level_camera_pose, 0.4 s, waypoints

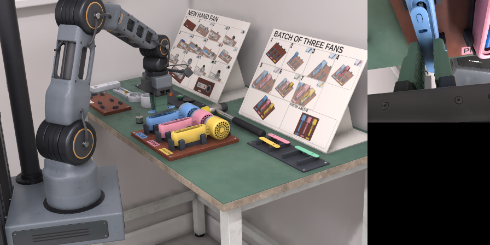R -109 597 1771, 0 100 -1, 50 -1 -87, 15. Base. Camera 688, -2 35 94, 100 6 0
R473649693500600499550499413015 B500500500

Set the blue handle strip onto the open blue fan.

R473651693500600500550500413012
